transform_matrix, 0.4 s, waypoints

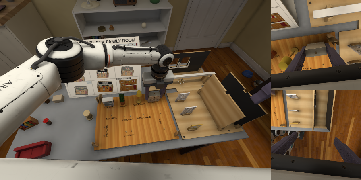R 330 -410 288, 0 0 -100, 5 -100 0, 128. L 477 -84 53, -1 0 -100, 16 -99 0, 65. Base. Head 2 54. Camera 143 2 566, 59 2 -81, 3 -100 0
right matrix: 0.999 0.052 -0.004 0.330 0.052 -0.999 0.001 -0.410 -0.004 -0.001 -1.000 0.288; gripper: 0.128
left matrix: 0.986 0.165 -0.009 0.477 0.165 -0.986 -0.004 -0.084 -0.010 0.002 -1.000 0.053; gripper: 0.065
base: 0.000 0.000 0.000
head: 0.033 0.944

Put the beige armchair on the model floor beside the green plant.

right matrix: 0.999 0.043 -0.002 0.330 0.043 -0.999 0.000 -0.410 -0.002 0.000 -1.000 0.287
left matrix: 0.988 0.153 -0.001 0.476 0.153 -0.988 0.000 -0.084 -0.001 0.000 -1.000 0.072; gripper: 0.076
base: 0.000 0.000 -0.001
head: 0.043 0.940
